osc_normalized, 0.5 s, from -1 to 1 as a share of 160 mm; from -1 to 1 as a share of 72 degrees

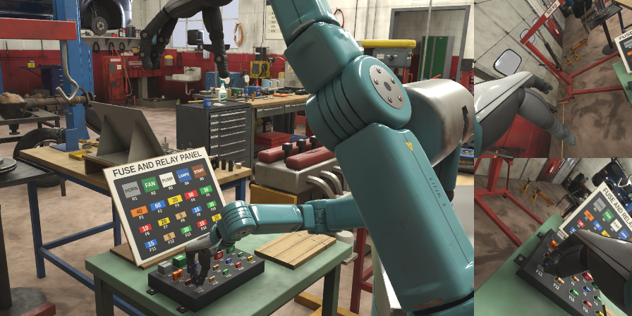R 526 -316 70, 5 -4 -100, 86 -50 7, 0, tips 14 38 125, 24 51 126, 7 55 126. L 455 -19 608, 10 0 -100, -100 0 -10, 96, tips 15 12 123, 21 -106 124, 4 -106 125. Base. Camera 245 642 639, 19 -95 -25, -98 -20 2

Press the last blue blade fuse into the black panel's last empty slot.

[0.006, 0.005, -0.006, -0.001, 0.001, -0.063, 1.00, 0.000, 0.000, 0.000, 0.000, 0.000, 0.000, 0.000, 0.000, 0.000, 0.000, 0.000, 0.000, 0.000, 0.000, 0.000, -1.00, 0.000, 0.000, 0.000, 0.000, 0.000, 0.000, 0.000, 0.000, 0.000, 0.000, 0.000, 0.000]
